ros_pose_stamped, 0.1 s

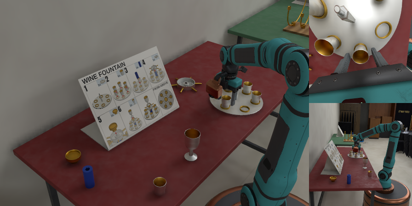R 258 -397 50, 0 0 -100, -87 50 0, 64. Camera 214 928 899, 23 -80 -56, -96 -27 -1
pose: {position: {x: 0.2581, y: -0.3965, z: 0.0498}, orientation: {x: 0.501, y: -0.866, z: -0.002, w: 0.001}}
gripper: {position: 0.0636}

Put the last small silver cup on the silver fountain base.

pose: {position: {x: 0.2605, y: -0.3880, z: 0.1110}, orientation: {x: 0.500, y: -0.866, z: -0.002, w: 0.001}}
